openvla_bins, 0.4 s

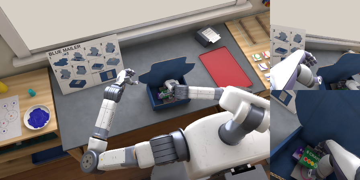R 204 13 1441, 1 46 89, -26 -86 44, 54, tips 15 9 124, 21 78 125, 4 79 125, -13 78 122, -27 74 109. L 0 -68 1294, 71 2 71, 39 82 -42, 44, tips 15 -17 124, 21 -76 125, 4 -76 125, -12 -77 122, -27 -78 109. Base. Camera 1349, 0 -46 -89

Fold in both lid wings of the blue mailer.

137 115 84 127 120 134 180 128 126 128 128 134 128 128 134 128 128 134 128 128 137 128 128 128 128 128 128 128 44 128 121 126 128 133 127 128 131 128 128 128 128 128 128 128 128 128 128
